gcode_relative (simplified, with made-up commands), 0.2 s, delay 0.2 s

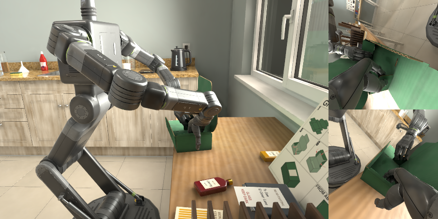R 454 -82 801, 0 0 -100, -40 92 0, 66, tips 16 13 125, 21 94 125, 4 93 125, -12 97 122, -27 97 106. L 393 146 799, 51 6 -86, -1 100 6, 0, tips 16 -41 124, 21 -54 125, 8 -51 125, -12 -47 120, -28 -50 110. Base. Camera 524 -955 1216, -21 93 -29, 98 21 -3

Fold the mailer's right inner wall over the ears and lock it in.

T1 G91 G1 X-0.1 Y2.0 Z-0.6 A0.0 B0.0 C0.0 S63.6
T1 M100 (thumb) 0.9 0.9 0.0
T2 G91 G1 X1.9 Y0.0 Z4.3 A-0.4 B0.2 C0.0 S0.0
